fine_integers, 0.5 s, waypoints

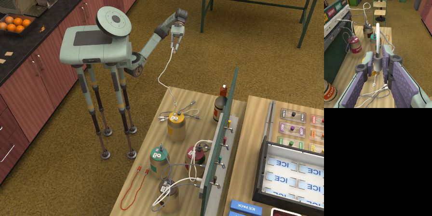R 528 -203 566, -25 -88 -41, -96 27 0, 15. Base. Camera 432 -1837 1822, 0 67 -75, 100 -4 -4
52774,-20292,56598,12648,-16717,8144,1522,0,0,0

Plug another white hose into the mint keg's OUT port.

52501,-20082,57909,12819,-16136,8661,0,-3,-21,-1
